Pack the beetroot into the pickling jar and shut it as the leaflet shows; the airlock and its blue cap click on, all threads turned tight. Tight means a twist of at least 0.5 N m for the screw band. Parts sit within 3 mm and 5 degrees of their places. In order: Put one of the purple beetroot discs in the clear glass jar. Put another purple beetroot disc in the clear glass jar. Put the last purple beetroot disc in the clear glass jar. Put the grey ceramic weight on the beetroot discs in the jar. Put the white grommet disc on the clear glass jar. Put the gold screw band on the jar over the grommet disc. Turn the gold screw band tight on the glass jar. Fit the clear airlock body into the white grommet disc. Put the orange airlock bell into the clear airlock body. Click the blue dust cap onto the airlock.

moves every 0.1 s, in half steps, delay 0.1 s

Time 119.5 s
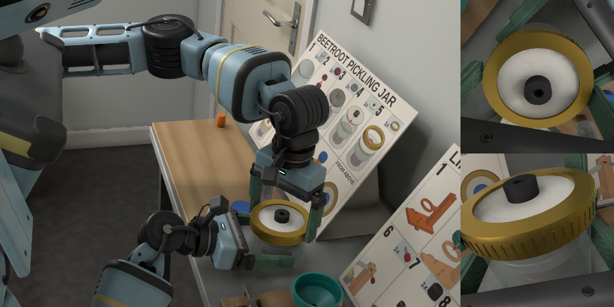C531 R536663451596518524524500403107e454685374 L534651449500600500426500567110e480596505

L499446510500504500460
R494500499 L499448520500510500460
R478496495 L498468530500522500467
R460494490 L496488538500532500500
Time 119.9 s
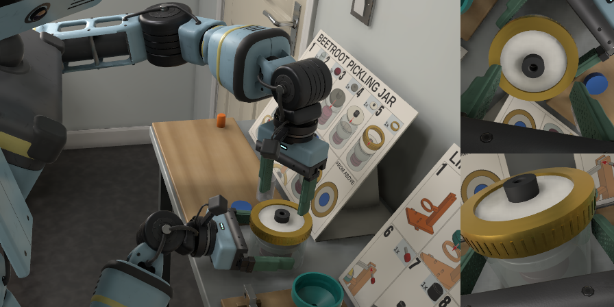C531 R535663451596517524524500403110e454685374 L533641452500600500430500572067e479591506

R445490485 L493500545500536500500
R440488484 L494504547500538500500
R439488483 L494504547500538500500
R442490485 L493504548501536502500
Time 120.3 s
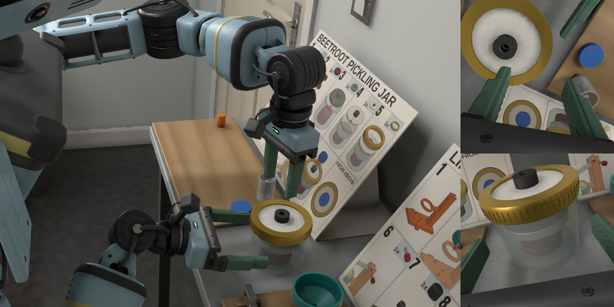C531 R523660448595517524525500403110e447687372 L532641462501600500453500588056e477591515

R452492488 L493506548501536502500e488500541
R466494491 L494508554500530500500e486500545
L493512566500516500500e480504554
L492516572
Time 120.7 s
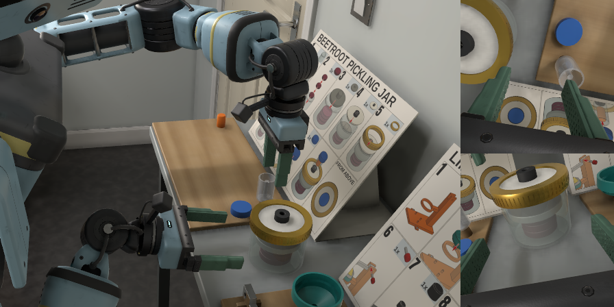C531 R513659446596517524524500403110e440688369 L531642473500600500475500597056e475592524

L494514557
R500500500 L494510535
L498504516
hold
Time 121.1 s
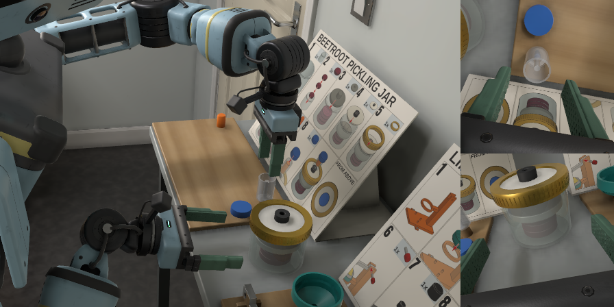C531 R514659446596517524524500403110e440689369 L530645484500600500476500597056e471593534

hold
hold
L502516499
L503534498
L502546499
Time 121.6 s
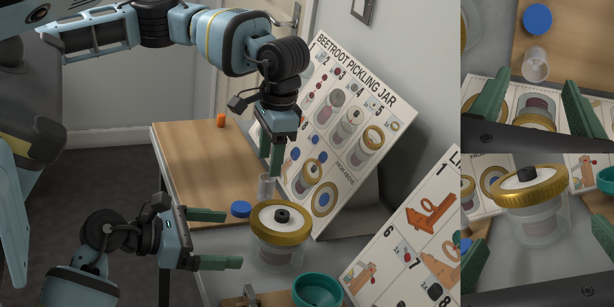C531 R514659446596517524524500403110e440689369 L530646484500600500476500597056e471594534

L499550498
L500546500
L500536500
L500522500
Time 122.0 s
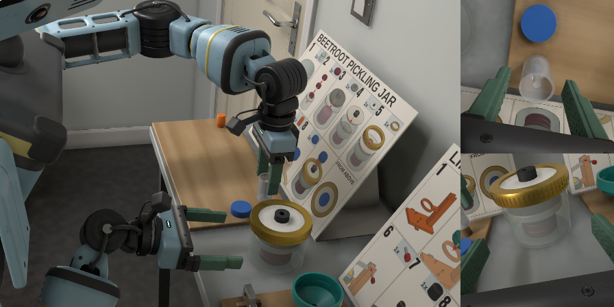C531 R514659446596517524524500403110e440689369 L530656484500600500476500597056e471599534

L500510500
hold
L500500500500500500470
hold
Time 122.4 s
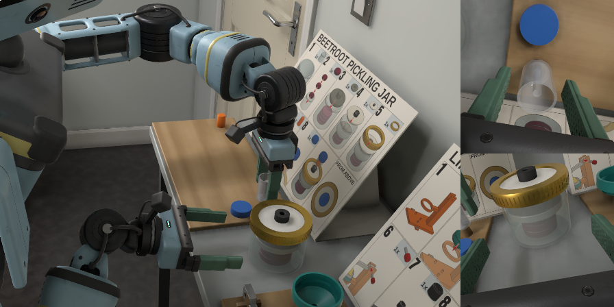C531 R514659446596517524524500403110e440689369 L530659484500600500476500597056e471601534

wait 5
L500500500500500500490
hold
hold
hold
hold
L500482500
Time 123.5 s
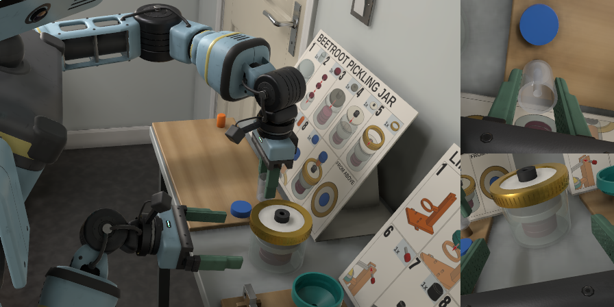C531 R514659446596517524524500403110e440689369 L530659484500600500476500597033e471601534

L501462497
L501442490
L503430479
L506422458
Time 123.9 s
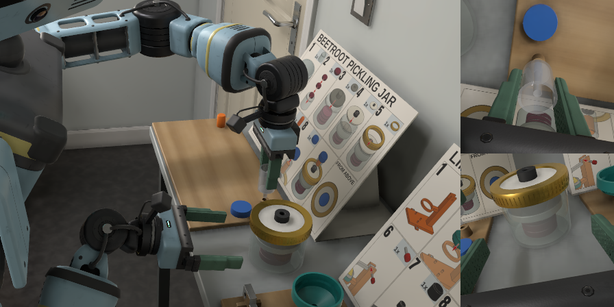C531 R514659446596517524524500403110e440689369 L530652483500600500476500597033e472597533

L507420438
L508428421e517458431
L509442411e519462419
L511462407
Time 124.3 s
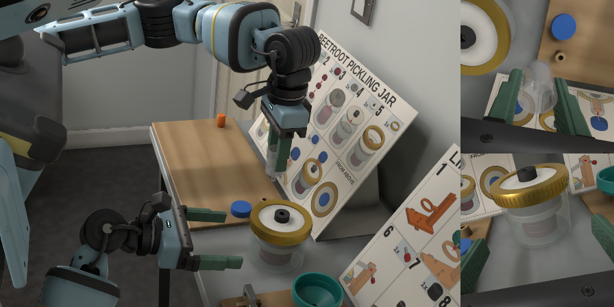C531 R514659446596517524524500403110e440688369 L532635470500600500476500597033e475589522

L511478410
L508488428
L504496452
L502498477
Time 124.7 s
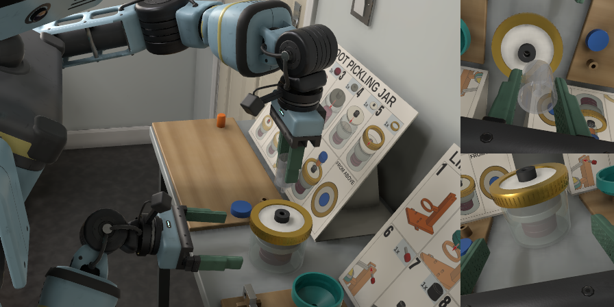C531 R514659446596517524524500403110e440689369 L534629452500600500476500597033e478585504

hold
L501500502
hold
L500504500
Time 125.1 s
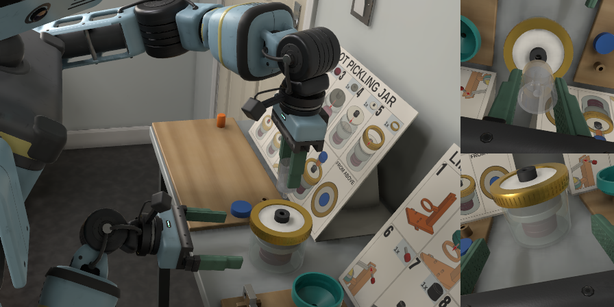C531 R514659446596517524524500403110e440689369 L534629449500600500476500597033e478585501

L500514500
L499526503
L501532504
L501532502
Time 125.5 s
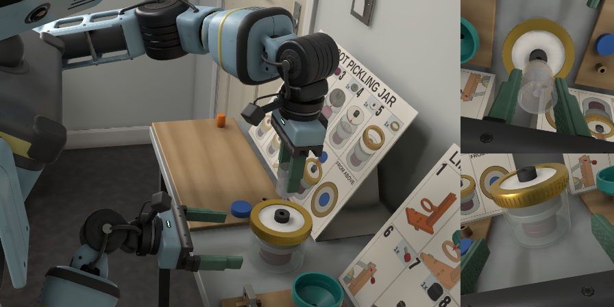C531 R514659446596517524524500403110e440689369 L534632449500600500476500597033e479587502

L500526500
L500520500
L500516500
L500516500
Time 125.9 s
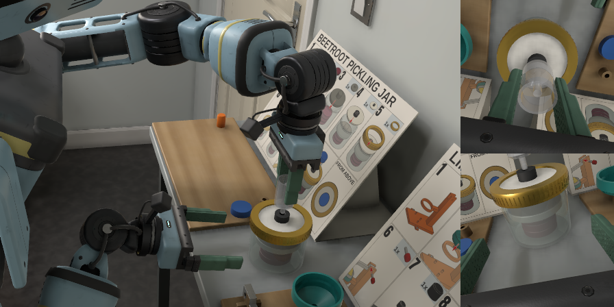C531 R514659446596517524524500403110e440689369 L534638449500600500476500597033e479590503

L500518500
L500518500
L500518500
L500518500
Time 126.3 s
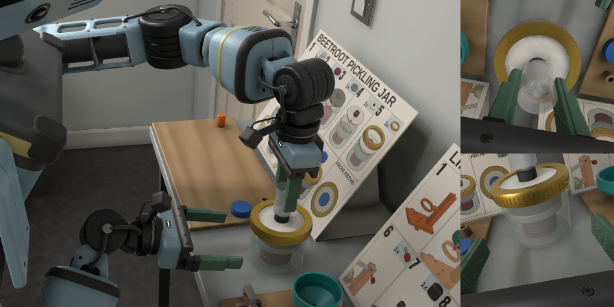C531 R514659446596517524524500403110e440689369 L534641449500600500476500597033e479592504

L500520500
L500518500
L500512500
L500506500
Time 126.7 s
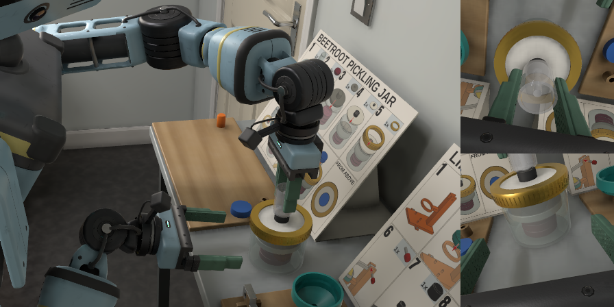C531 R513659446596517524524500403110e440688369 L534641449500600500476500597033e479592504

L500500500
L500496500
L500494500
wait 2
L500500500
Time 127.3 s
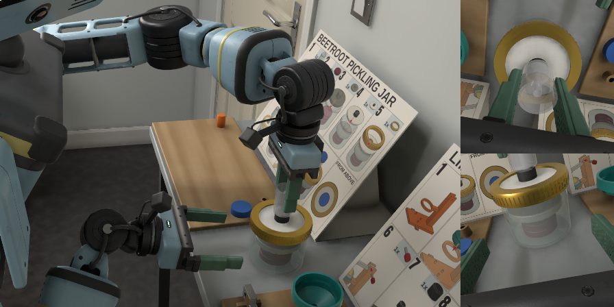C531 R514659446596517524524500403110e440689369 L534641449500600500476500597033e479592504

hold
hold
hold
L500500500500500500513
hold
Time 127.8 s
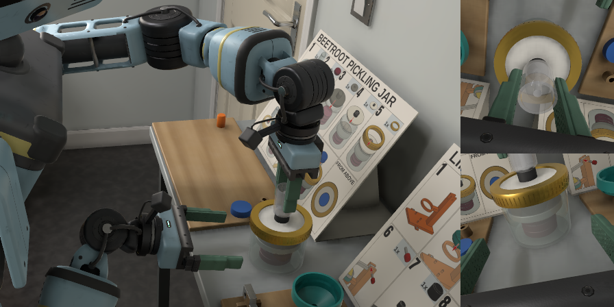C531 R514659446596517524524500403110e440689369 L534641449500600500476500597034e479592504

hold
hold
L500492500
L500472500
L498454504500500500496
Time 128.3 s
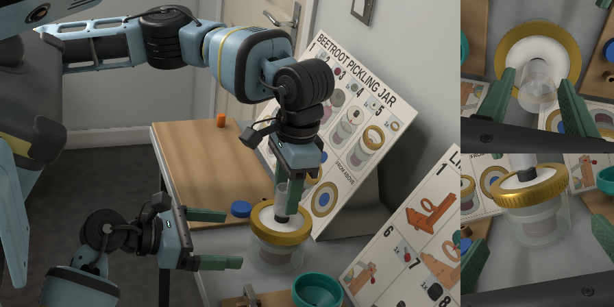C531 R514659446596517524524500403110e440689369 L534641449500600500476500597046e479591504

L496440512
L493446533
L486478566
L479508592
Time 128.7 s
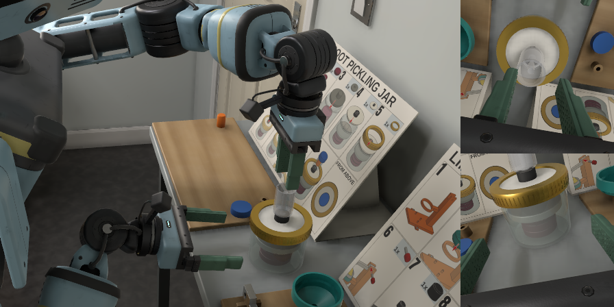C531 R514659446596517524524500403110e440689369 L533629453500600500476500597042e478586506

L477522603
L477522601
L476522599
L477524601
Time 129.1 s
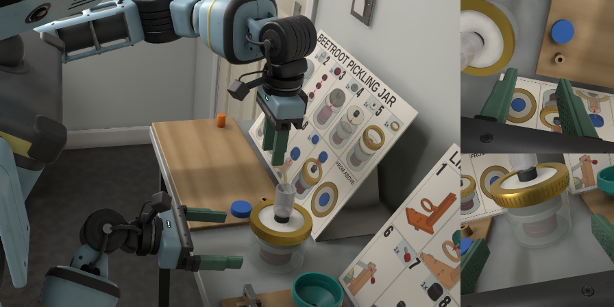C531 R514659446596517524524500403110e440689369 L529632474501600500476500597042e473588527

L477524601e460508574
L479522600
L477520601
L477520601
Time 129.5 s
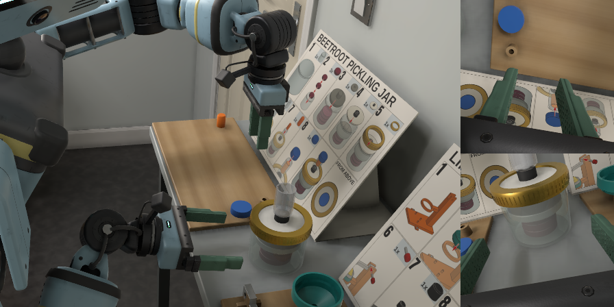C531 R514659446596517524524500403110e440690370 L524638496500600500476500597042e464591544

L477524601
L477524601
L477522601
L477522601e451512542
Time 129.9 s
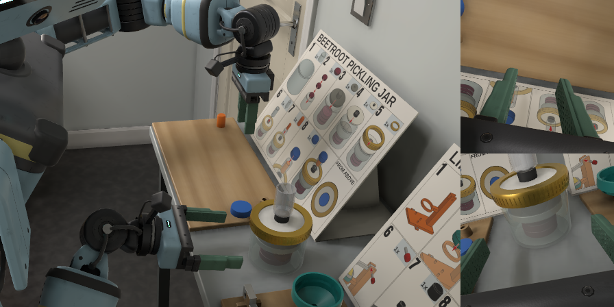C531 R514659446596517524524500403110e440689370 L519642518501600500476500597042e452595558

L479522600e452508536
L477524601e452510533
L477526601
L478524598
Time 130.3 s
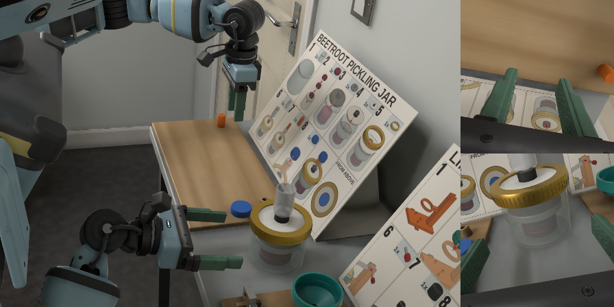C531 R514659446596517524524500403110e440689369 L514647540500600500476500597042e441598566

L479522592
L481522581
L486518559
L492510536
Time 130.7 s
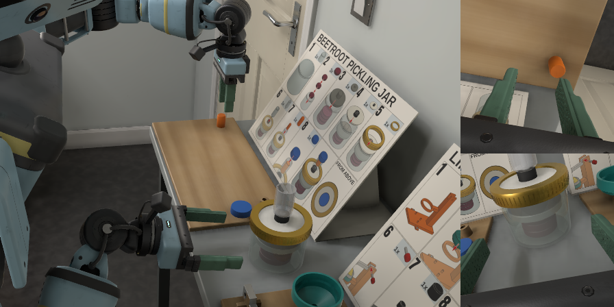C531 R514659446596517524524500403110e440689369 L509653561500600500476501597042e433601571

L496504517
hold
hold
L499516498
